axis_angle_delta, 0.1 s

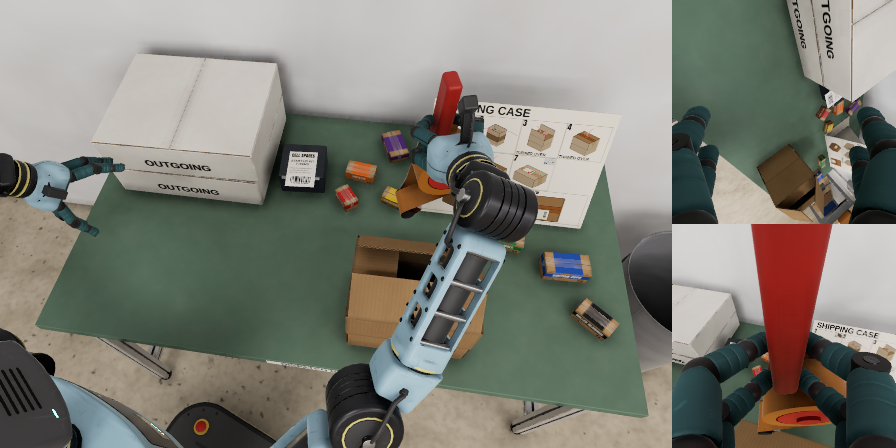R 677 -273 531, 73 52 -44, 58 -81 1, 15, tips 18 -15 130, 19 17 130, -19 17 131, -19 -15 131. L 402 273 340, 50 -20 -85, 86 0 51, 112, tips 19 66 131, 19 -66 131, -19 -66 131, -19 66 131. Base. Camera 198 -376 1062, 43 26 -86, 48 -88 -2

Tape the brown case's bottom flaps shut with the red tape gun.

right position: 0.0 -0.1 0.2; rotation: -0.50 -0.66 -0.56 0.8; gripper: 0.0; thumb: 0.0 2.3 -1.2; index: 0.0 -3.8 -2.5; middle: 0.0 -4.1 -2.8; ring: 0.0 3.8 -2.5
left position: 0.0 0.0 0.0; rotation: -0.95 0.28 -0.15 0.1; thumb: 0.0 0.0 0.0; index: 0.0 0.0 0.0
base: 0.0 0.0 0.0
